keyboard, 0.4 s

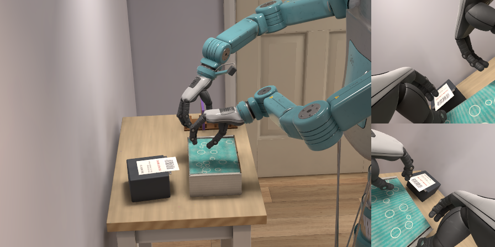R 3 851 1676, 14 98 -16, -91 6 -41, 46, tips 15 15 125, 21 76 125, 4 77 126. L 10 845 1541, -49 87 -1, 86 49 12, 31, tips 15 -23 124, 21 -68 125, 4 -69 125. Base. Camera 1798, -2 45 89, 100 4 0

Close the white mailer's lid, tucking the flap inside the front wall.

R> d8 r9 s6 i5 e2 j4 x14 thumb 0 3 0 index 0 -2 0 middle 0 -2 0 L> a39 f16 s13 k4 q3 j12 x1 thumb -1 2 0 index 0 -2 0 middle 0 -1 0
